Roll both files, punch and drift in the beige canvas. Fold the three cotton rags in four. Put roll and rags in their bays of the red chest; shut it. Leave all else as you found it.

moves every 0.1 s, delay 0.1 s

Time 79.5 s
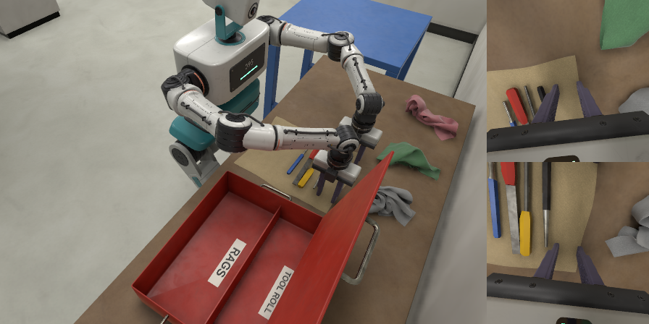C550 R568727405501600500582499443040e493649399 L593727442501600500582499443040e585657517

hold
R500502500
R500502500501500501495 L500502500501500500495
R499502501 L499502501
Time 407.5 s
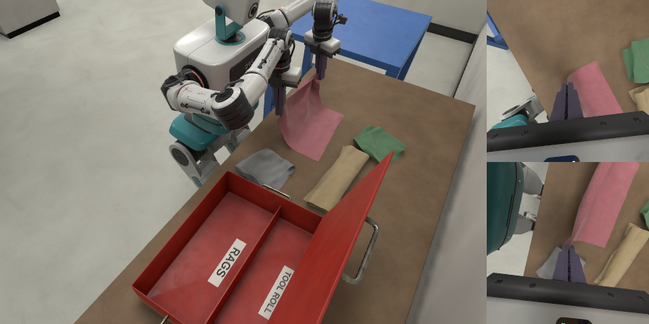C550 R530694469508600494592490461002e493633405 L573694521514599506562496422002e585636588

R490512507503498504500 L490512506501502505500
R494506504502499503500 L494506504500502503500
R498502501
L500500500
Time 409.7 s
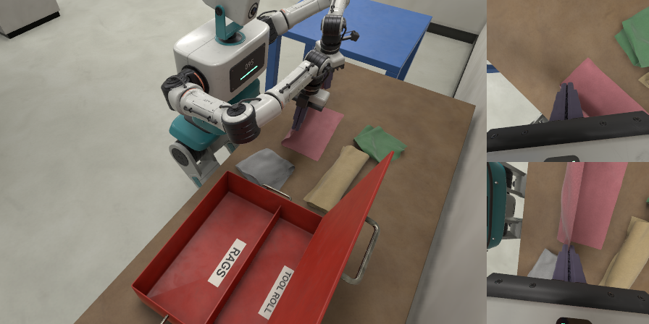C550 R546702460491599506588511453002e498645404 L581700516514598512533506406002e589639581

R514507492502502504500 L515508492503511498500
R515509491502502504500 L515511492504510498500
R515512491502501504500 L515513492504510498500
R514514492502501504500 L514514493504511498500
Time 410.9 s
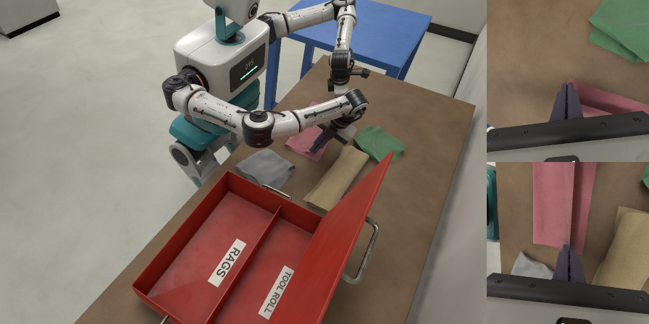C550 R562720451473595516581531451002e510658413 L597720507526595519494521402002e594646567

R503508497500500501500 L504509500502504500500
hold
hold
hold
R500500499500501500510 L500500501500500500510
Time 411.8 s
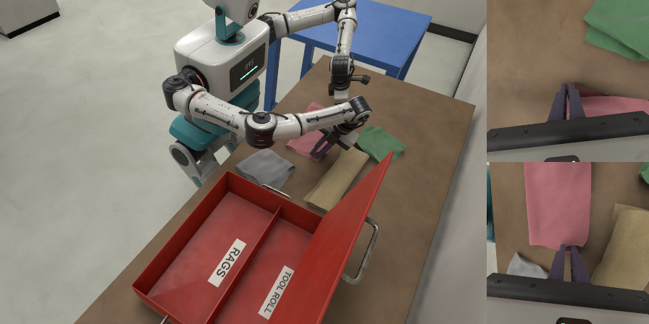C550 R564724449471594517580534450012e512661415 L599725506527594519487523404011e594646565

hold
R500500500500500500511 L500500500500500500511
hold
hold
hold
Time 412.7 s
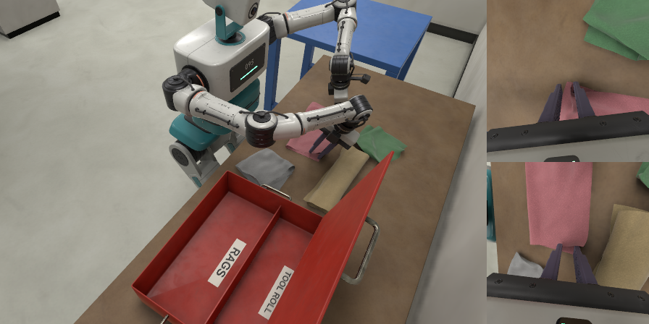C550 R564723449471594518580534450026e512660416 L599723506527594519487523404026e594646565

R503483499499503499500 L495483496499501501500
R499486503497509497500 L496486495498503503500
R495489506495513495504 L498488494498504505504
R491489509494515495500e485486484 L499488493498504505500
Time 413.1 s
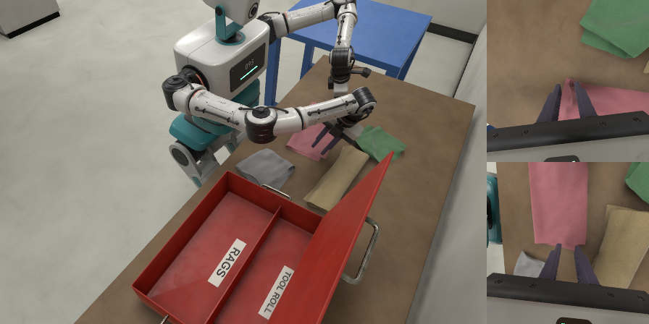C550 R565716449474595517577531445030e511656415 L596716504526595517485522404030e593643565

R488489513495515495500e484484485 L500489492498504505500
R485489516495514495500 L500490492498505505500
R483491517495514495504 L500491492498505505504
R483492517496514495500 L500492492498504505500
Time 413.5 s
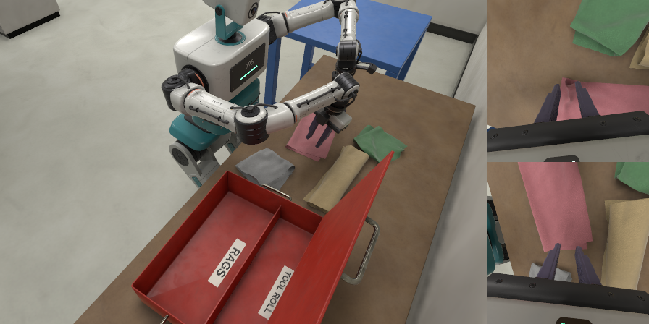C550 R560711454486598513565519426034e505650409 L596711501519597513476517404034e593642566

R483494516496515496500 L500494492498504505500
R485496514495515496500 L498497492497504505500
R488498513496515497500 L497498492497504504500
R490500514498515498500 L496499492498505503500
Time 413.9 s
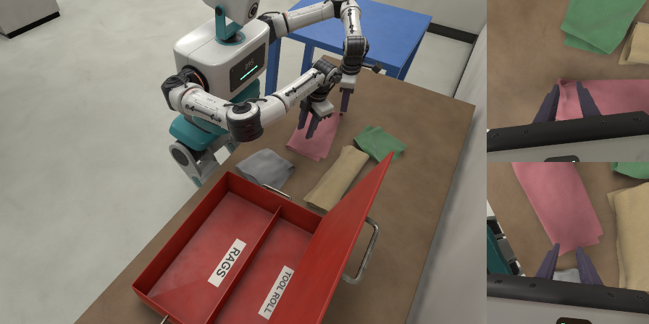C550 R553708462496600507548508413038e500645406 L596708497512599508469512406038e593643566

R492501516499515499503 L495501491499505503503
R493501518499516499500e504491508 L494502490499504503500
R494501519499516499500e504488510 L493502489498504503500
R495502521499515499500 L492502488498505502500
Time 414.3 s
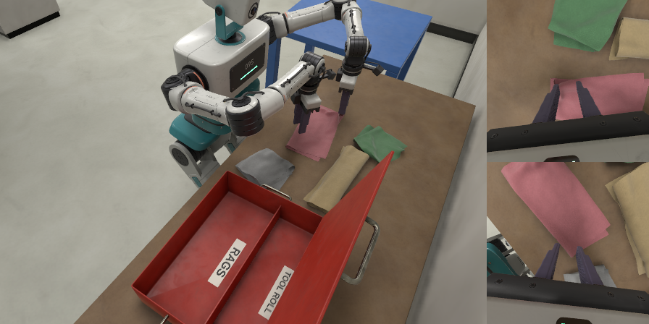C550 R549708469501600504526504403038e501641408 L594709493508600505462508408038e594644564

R497502521499515499500 L491502488499505502500e500498492
R499502521499516498500 L491502488499504503500
R500502520499516498500 L492502488498504503500
R502502519499516499500 L491502488498505503500
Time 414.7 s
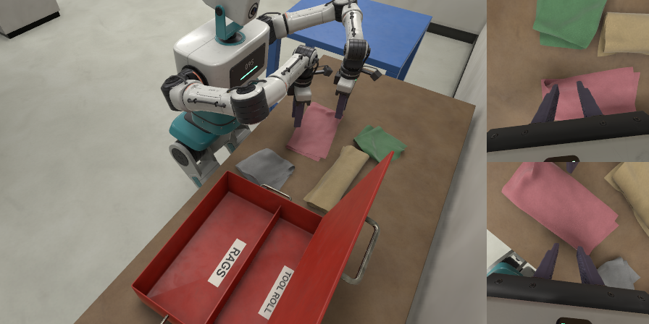C550 R548709477503600502505502400041e504636414 L590709488505600503456505410041e594643561

R504502516499516499500 L491503489498505503500
R505503514499515498500 L492503490498504502500
R508503513499514498500 L492502491499503502500
R510503512500513499500 L492502491
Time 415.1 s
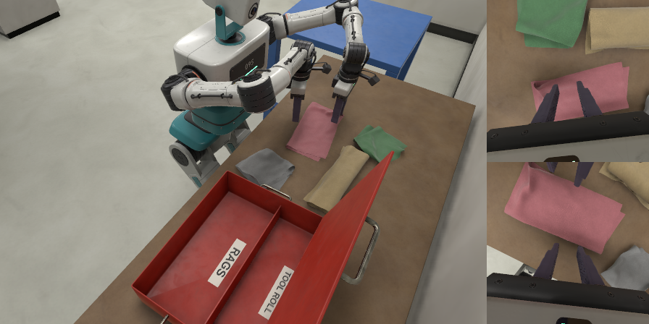C550 R549710485506600498478500403041e508634422 L586711483500600500449500414041e594645557

R510503510500512500500 L493504491
R511503510500512500500 L494504491
R510503509500512500500 L495503493
R509503508500512500500 L495503494
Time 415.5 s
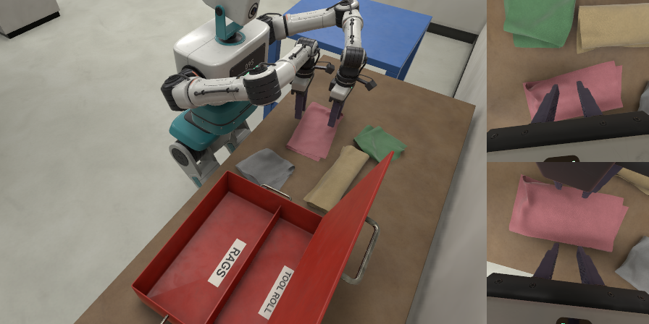C550 R554712490506600497459499409041e512634429 L583712479499600500448499414041e594645553

R506502505500509499500 L496502496
hold
hold
R500500500501500500500 L500500500
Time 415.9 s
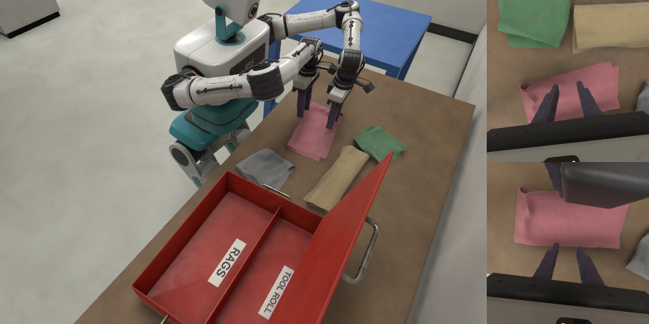C550 R557713492506600496447499415041e514634432 L581713477499600500448499414041e594646551

hold
R501503500500499500500 L501503501e500498502
R502509500500498500500 L502509502500498500500e500499502
R502514500500497500500 L502514503500497500500e501503503
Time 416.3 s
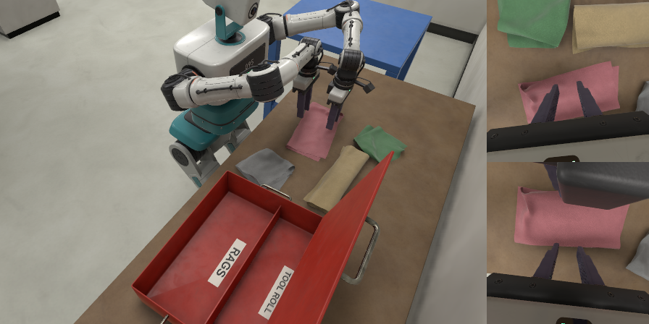C550 R557713492506600496448500415041e514634432 L582713477499600500448499414041e594645552

R503517499500497500500 L503517504500496500500e502507504
R503517499500497500500 L503517504499496500500e502508504
R502516500500496500500 L502516503500497500500e502508503
R501514500 L501514502500498500500
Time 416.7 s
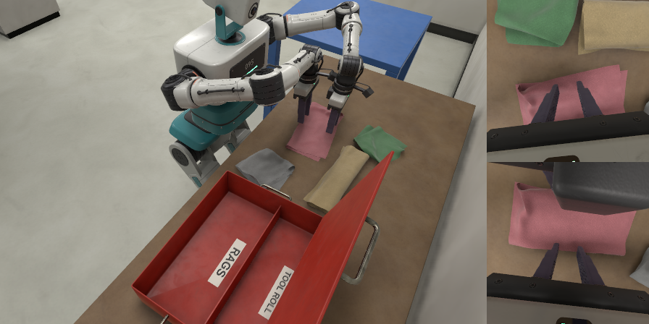C550 R558720492506600496452500412041e515638432 L583720479499600499453499412041e595648553

R500512499e501501501 L500513500
R500510500e501501501 L500511500
R500509500 L500509500
R500506500 L500506500
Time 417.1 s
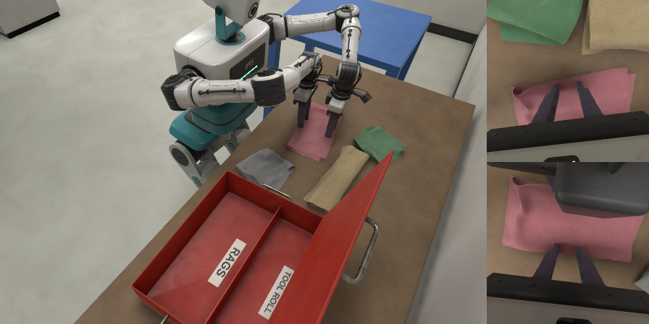C550 R558726492506600497454500411041e516640432 L583726479499600500455499411041e595650553

hold
R500501500 L500502500
R500501500500500500494 L500502500500500500494
hold
hold
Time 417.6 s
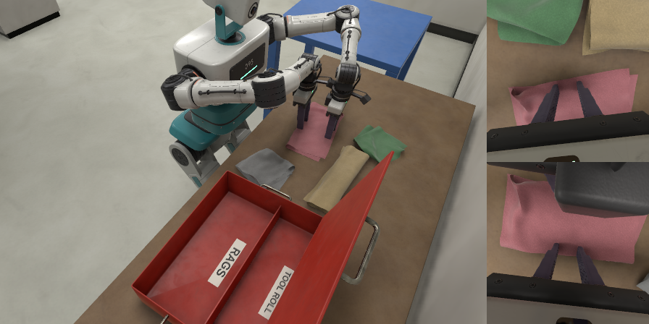C550 R558727492506600497454500411041e517640432 L583727479500600499455499411041e596651553

hold
hold
hold
R500501500500500500495 L500502500500500500495
hold
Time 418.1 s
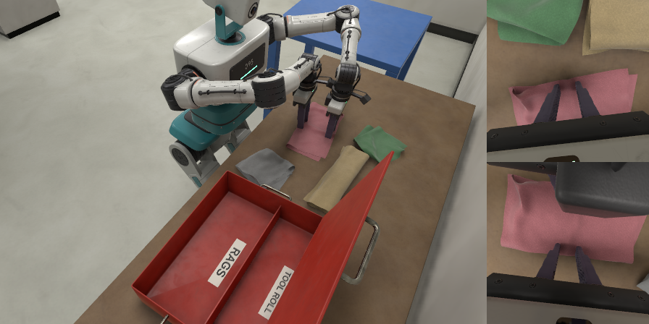C550 R558727492506600497454500411035e517640432 L583727479500600499455499411035e596651553

hold
R500501500500500500495 L500502500500500501495
hold
hold
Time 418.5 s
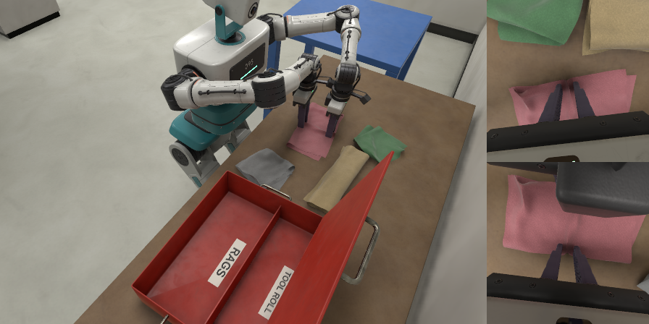C550 R558727492506600497454500411025e517640432 L583727479500600499455499411026e596651553

R500501499500500501495 L500502500500500500495
hold
hold
hold
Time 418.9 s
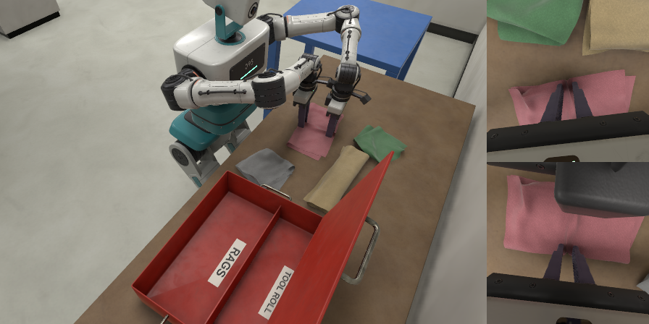C550 R558727492506600497454500411020e517641432 L583727479500600499455499411021e596651553

R500501500500500500494 L500502500500500500493
hold
hold
hold
R500500500500500500494 L500502501500500500495
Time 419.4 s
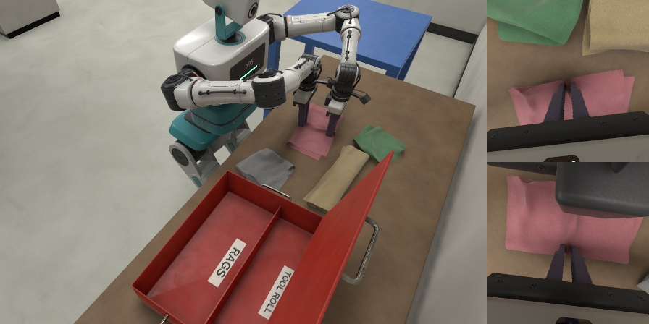C550 R558727492506600497454500411014e517641432 L583727479500600499455499411014e596651553

L500501501
L500501501500500501497
hold
R500500500500500500495
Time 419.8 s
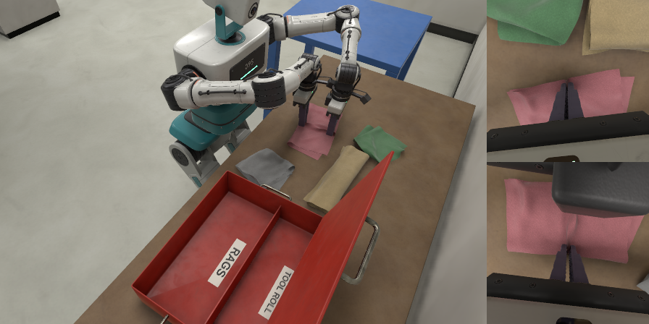C550 R558727492506600497454500411007e517641432 L583727479499600499455499411003e596651553

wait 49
R500500500
L500500500
R500496500 L500496500
R500489500 L500490500
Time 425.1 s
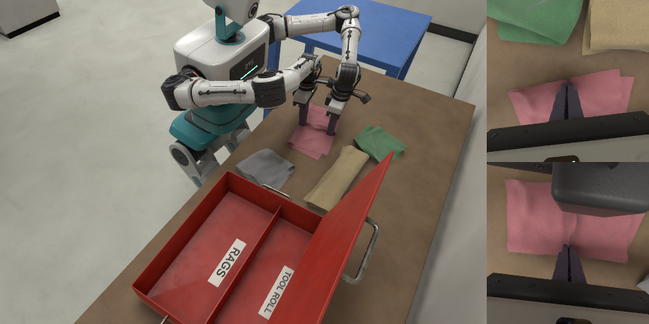C550 R558727492506600497454500411002e517640432 L583727479499600499455499411003e596651554

R500484500 L500484500
R500481499 L500481500
R501481500 L500481500
R500484500 L500484500
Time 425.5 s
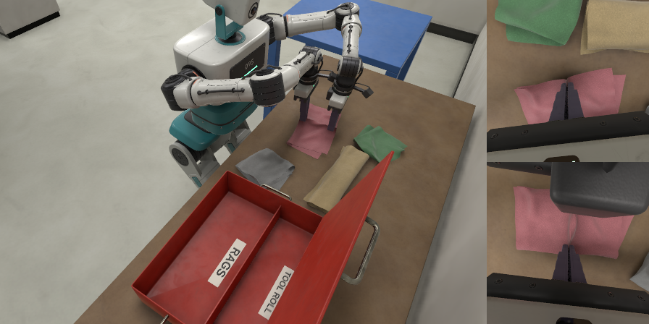C550 R558720492506600497454500411002e515638431 L583721479499600499455499411003e595649554

R500489500 L500489500
L500495500
hold
hold
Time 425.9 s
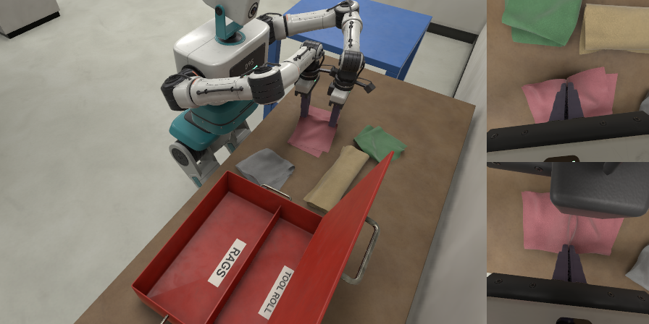C550 R558715492506600497454500411002e515636431 L583716479499600499455499411003e595647554

hold
hold
R500492500 L500492499
R500483499 L501484499
R500478498e495488501 L500478498e496487498
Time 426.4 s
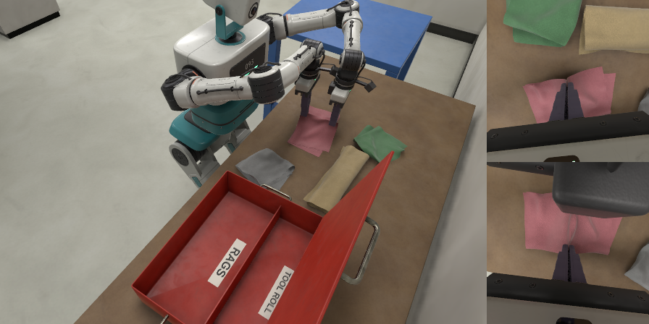C550 R558714492506600497454500411002e514635431 L583714479499600499455499411003e595646554

R500477498 L500476498
R500476497 L500477498
R500477497 L500478497
R500479496 L500479495
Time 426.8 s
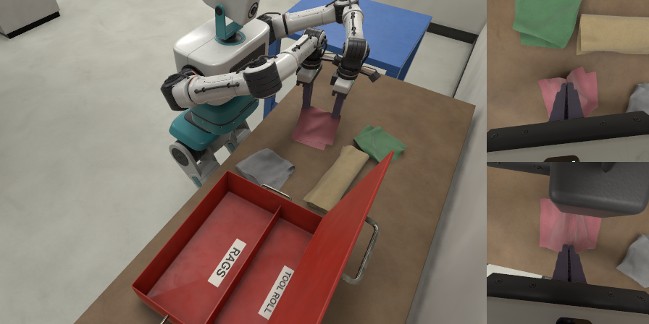C550 R558703491506600497454500411002e512631431 L583703478499600499455499411003e593641553

R499481495 L499480494
R498482493 L498481493
R498481492 L498481492
R497482491 L498483492e494488490
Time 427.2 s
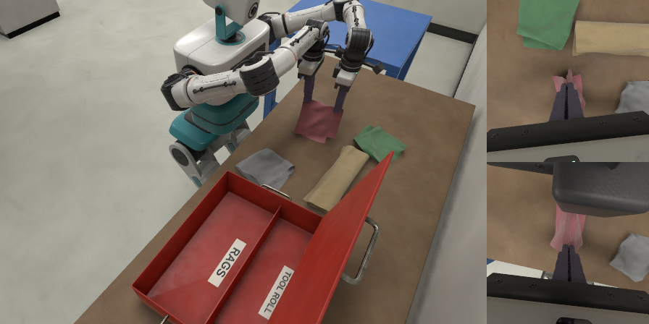C550 R558694488506600497454500411002e510628430 L582694475499600499455499411003e592638550

R498484492 L497485492e494489490
R498487493499500500500 L498487493
R498490495 L498490495
R499495497 L499494497
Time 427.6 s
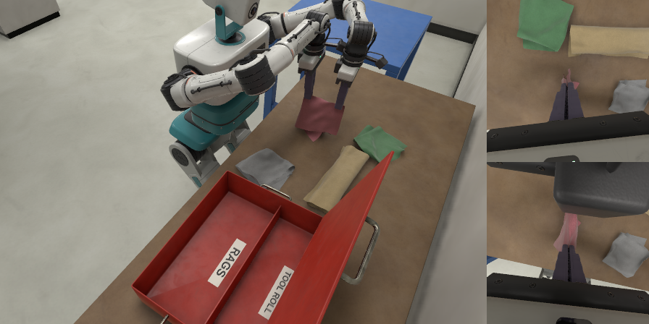C550 R557687485506600497454500411002e507625428 L581688472499600499455499411003e589634546

L500498499
hold
hold
hold
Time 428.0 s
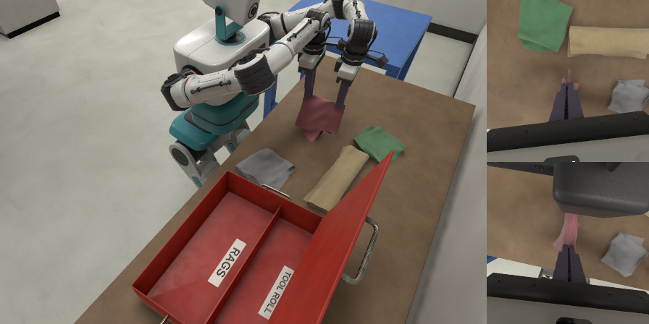C550 R556687484506600496454500411002e506625428 L581687472499600499455499411003e589633546

hold
hold
hold
hold
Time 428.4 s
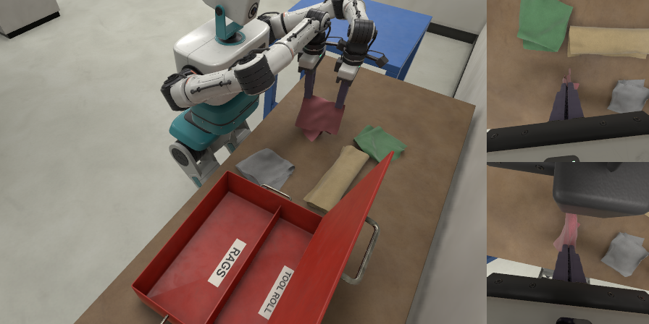C550 R556687484506600496454500411002e506625428 L581687472499600499455499411003e589633546

hold
hold
hold
hold
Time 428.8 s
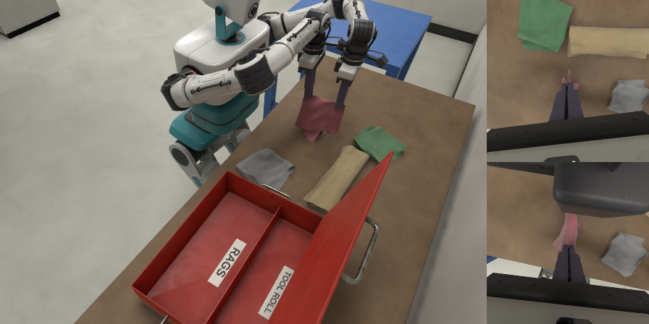C550 R556687484506600496454500411002e506625428 L581687472499600499455499411003e589633546

hold
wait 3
R500495500 L499500500502500503500
R500490500e497494502 L498499501503500506500
R500488500e496493503 L498499501504500507500
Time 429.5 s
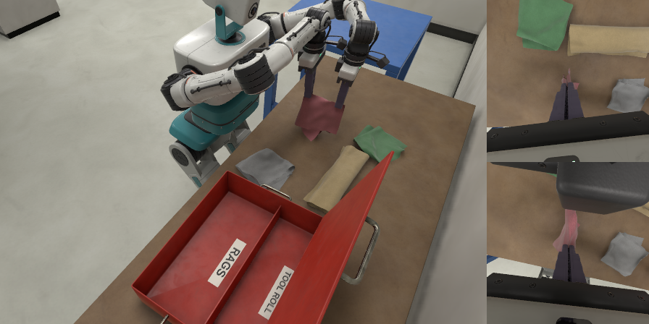C550 R556685484506600496454500411002e506624428 L581687472496600501455499411003e589634545

R500487500e497494503 L497499501504500507500
R500487500 L497500501504500507500
R500488500 L498500501503500507500
R500490500 L497501502503500507500
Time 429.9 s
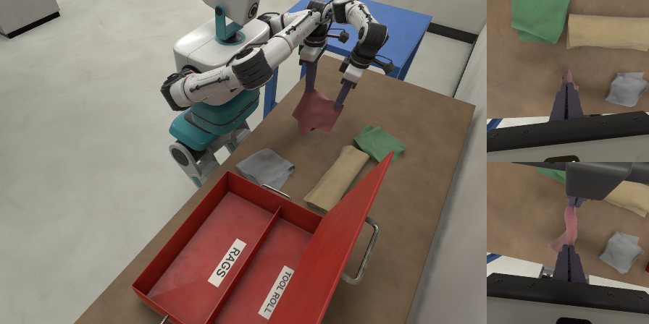C550 R556680484506600496454500411002e505622429 L580686472486599506455499411003e589635541

R500490500 L496502502504500507500
R500490500 L495503502504500507500
R500491500 L495504502503500506500
R500493500 L496504503503500506500
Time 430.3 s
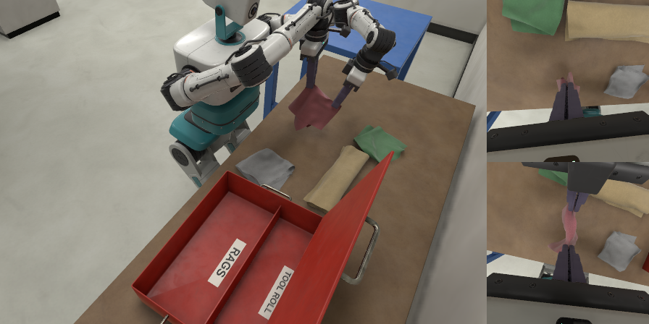C550 R557675484506600496454500411002e504620430 L578687473474596512455499411003e589638538

R500495500 L497502502503500506508
L498501501502500504500
hold
hold
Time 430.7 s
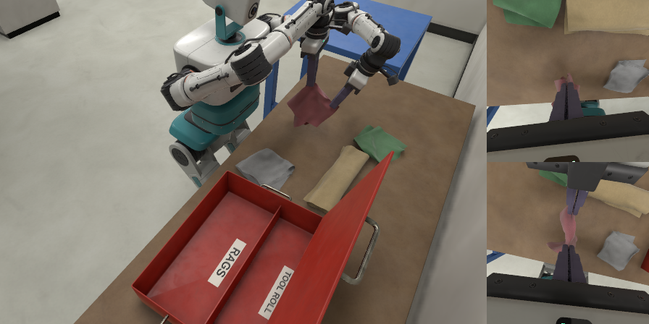C550 R557674484506600496454500411002e504620431 L577688474467593515455499411003e590640537

L500500500500500500511
R500500500
hold
hold
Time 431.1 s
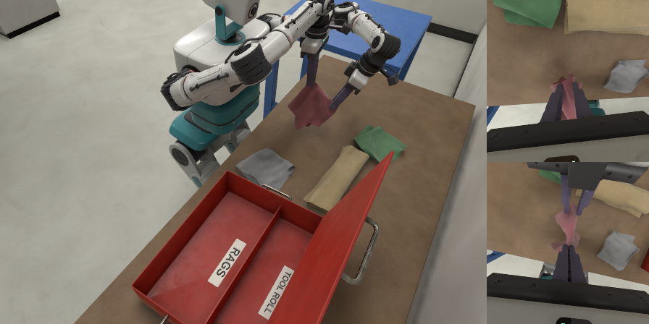C550 R557673484506600496454500411002e504620431 L577688474467593515455499411022e590640536

hold
hold
hold
hold
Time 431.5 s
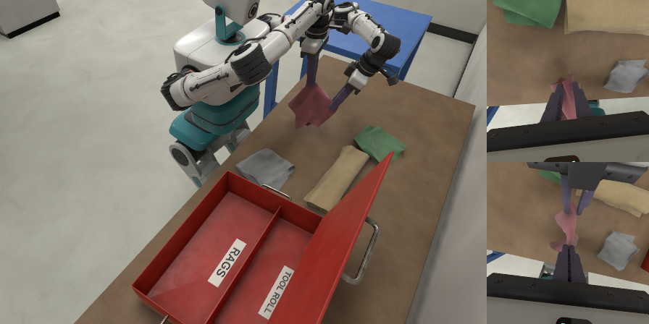C550 R557673484506600496454500411002e504620431 L577688474467593515455499411022e590640536

hold
hold
hold
hold
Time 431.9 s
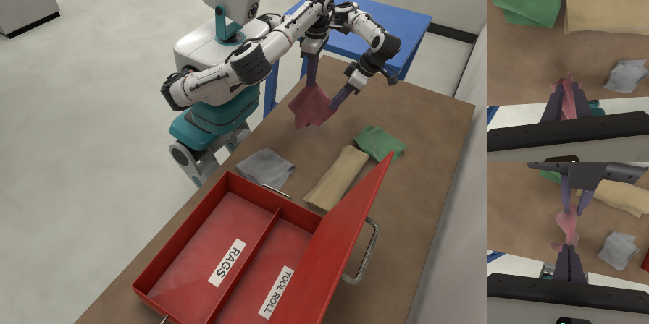C550 R557674484506600496454500411002e504620431 L577688474467593515455499411022e590640536

hold
hold
hold
L499501501500500500491
L498502501500500500490
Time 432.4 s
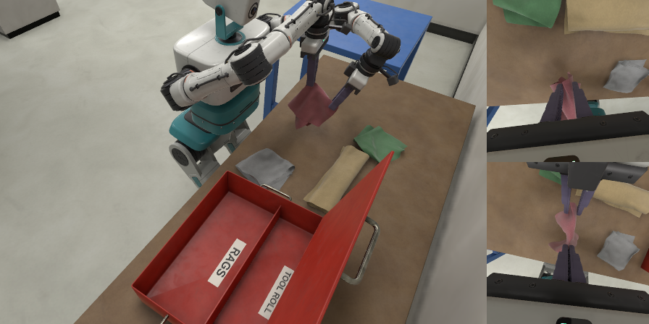C550 R557674484506600496454500411002e504620431 L577688474467593515455499411022e590640536

L498502501500500500490
hold
L499501500500500500490
L499500500500500500494
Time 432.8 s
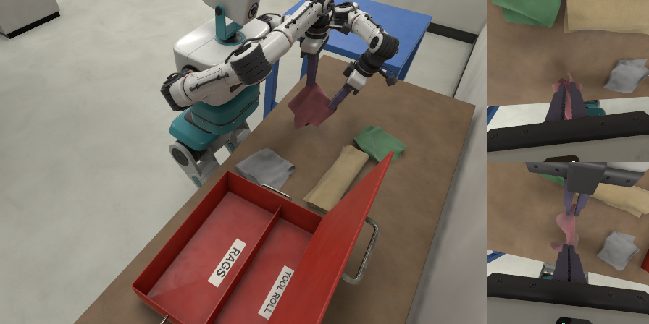C550 R557674484506600496454500411002e504620431 L576689474467593515455499411012e590641537

L500500500500500500494
L500500500500500500494
hold
hold
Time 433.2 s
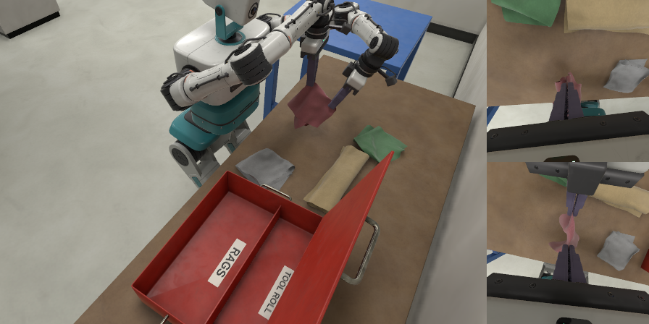C550 R557674484506600496454500411002e504620431 L576689474467593515455499411003e590641537

hold
hold
hold
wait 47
R499499500501500502500 L498501501501500501500
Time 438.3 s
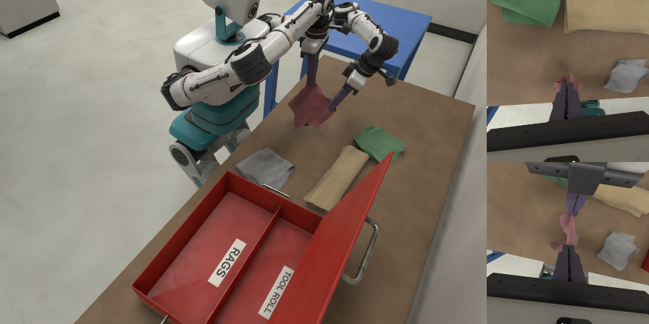C550 R557674484506600496454500411002e504620431 L576689474467593515455499411003e590641537

R499499500502500504500 L496503502502500503500
R500499500503500505500 L495505503502500503500e500500501
R500498500503500506500 L493506504501500503500
R500498500503499505500 L492507504501500503500
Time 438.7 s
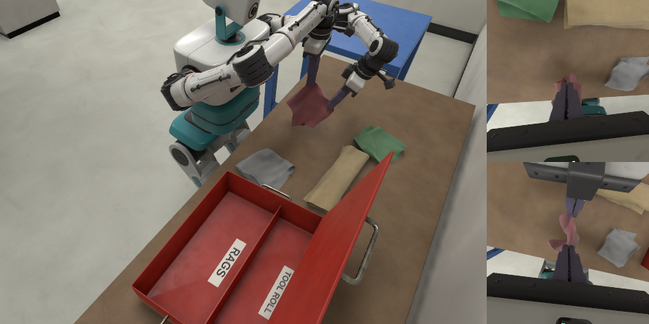C550 R556673484500600500454500411002e505621431 L574690475464592518455500411003e590641537

R501498500502500505500 L492507504502500503500
R501498500502500505500 L493506504502500503500
R500498500502500504500 L494505503501500503500
R500499500501500502500 L497503501
